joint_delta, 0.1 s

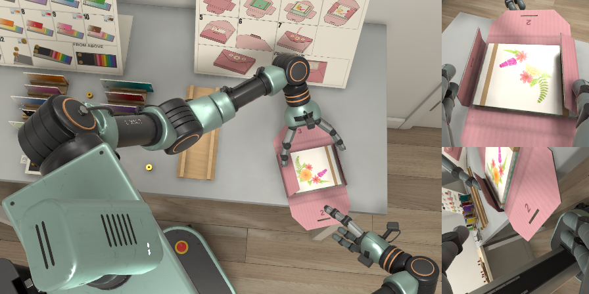R joints 28 7 50 62 -101 70, 497 -111 47, -23 83 -50, 13 -48 -86, 107, tips 0 -63 145, 12 61 147, -12 61 147. L joints 32 0 53 48 -93 -21, 553 68 49, -11 -74 -67, -95 27 -14, 126, tips 0 76 145, 12 -74 146, -12 -75 147. Torso joints 775. Base. Camera 148 -126 1308, 16 25 -95, 85 -53 0

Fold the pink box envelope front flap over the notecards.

R509488481487512494501t500500500i500501500m500500500 L520498450486499505499t500500500i500500500m500500500 B500500500
